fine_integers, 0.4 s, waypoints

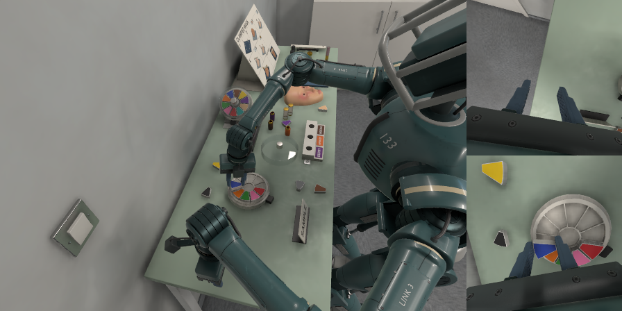R 513 34 859, 12 4 -99, -93 -35 -13, 37. L 450 368 971, 0 0 -100, 0 -100 0, 47. Base. Camera 305 584 1620, 24 -64 -73, -96 -26 -9
51320,3399,85857,-24933,17316,-1123,3713,45021,36847,97050,-31381,-3,56,4750,0,0,0

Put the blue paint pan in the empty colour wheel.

51343,3426,84838,-24924,17319,-1126,3130,45003,36848,97031,-31378,-6,59,4750,1,0,1
